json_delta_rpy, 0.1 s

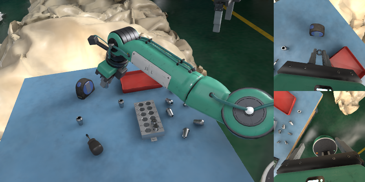R 602 27 220, 0 0 -100, 0 -100 0, 110. L 876 374 80, 50 1 -87, 0 -100 -1, 20. Camera 388 816 545, 49 -61 -62, -82 -57 -7

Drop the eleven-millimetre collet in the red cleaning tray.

{"left": {"position": {"x": -9.0, "y": -19.1, "z": 0.9}, "grip": 0.00}}
